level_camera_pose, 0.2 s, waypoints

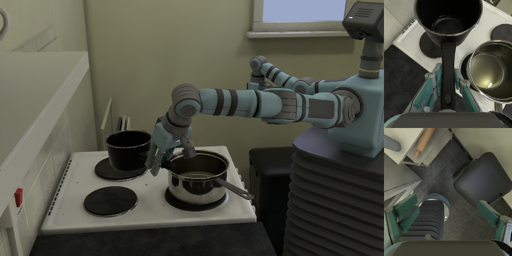R 296 631 1789, 0 100 0, 63 0 77, 120. L -91 481 957, -33 87 36, 74 0 67, 24. Camera 1546, 0 37 93, 100 0 0
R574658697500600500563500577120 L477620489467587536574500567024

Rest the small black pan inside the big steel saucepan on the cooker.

L488613487475588540586501551001
